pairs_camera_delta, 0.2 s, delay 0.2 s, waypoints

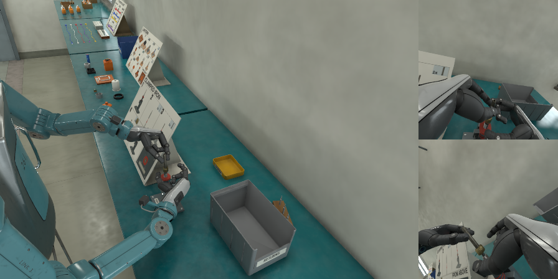R -129 101 970, -41 -53 74, 90 -36 24, 39, tips 15 10 124, 15 84 125, 6 44 74. L -145 59 946, 51 84 -18, -75 34 -57, 0, tips 15 -38 125, 16 -58 126, 7 -44 69. Base. Camera 788, 5 -83 -56

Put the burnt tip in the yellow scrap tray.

R: position x=+0 y=+0 z=+0 rotation rx=-0.7 ry=+0.0 rz=+0.2 thumb thumb_x=+0 thumb_y=+1 thumb_z=+0 index index_x=+0 index_y=+0 index_z=+0 middle middle_x=+0 middle_y=+0 middle_z=+0 | L: position x=+1 y=-19 z=-13 rotation rx=+0.0 ry=+0.0 rz=+0.0 grip=+1 thumb thumb_x=+1 thumb_y=-6 thumb_z=-2 index index_x=+1 index_y=+6 index_z=-2 middle middle_x=+0 middle_y=+0 middle_z=+0 | base forward=+1 left=+0 turn_left=+0.0
